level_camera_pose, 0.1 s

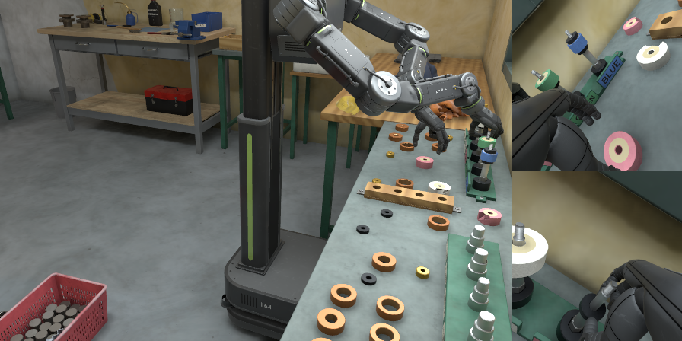R 700 478 1216, 10 97 21, 92 -1 -39, 15, tips 14 20 90, 15 57 91, 5 37 56, -8 35 50, -18 34 45. L 526 498 1202, 0 100 0, -73 0 69, 63, tips 13 -1 104, 20 -77 105, 5 -77 105, -8 -33 55, -18 -33 50. Base. Camera 563, 0 43 90, 100 0 0
R675619554510597521592499461015t500500500i500500500m500500500r500500500l500500500 L631624550500600500427500569063t500500500i500500500m500500500r500500500l500500500 B500500500

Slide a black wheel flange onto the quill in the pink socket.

R675620554510597521592499461012t499502499i500497499m500500501 L632627551500600500427500569063r500500499
